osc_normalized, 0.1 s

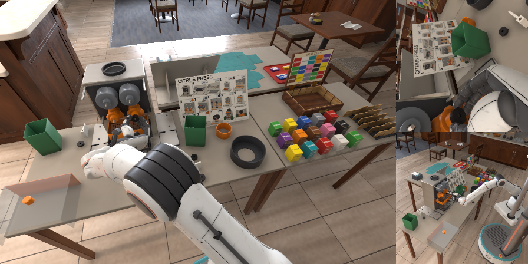R 499 665 227, 81 58 1, 45 -63 -64, 26, tips 21 41 176, 34 90 178, 8 88 178, -14 61 80, -31 59 73. Base. Camera 15 187 827, 63 23 -74, 34 -94 0

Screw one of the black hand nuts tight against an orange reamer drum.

[0.000, 0.000, 0.000, -0.055, -0.034, 0.004, 0.59, 0.003, -0.007, 0.001, 0.001, 0.012, 0.000, 0.000, 0.011, 0.001, 0.000, 0.000, 0.000, 0.000, 0.000, 0.000, 0.000, 0.000, 0.000]
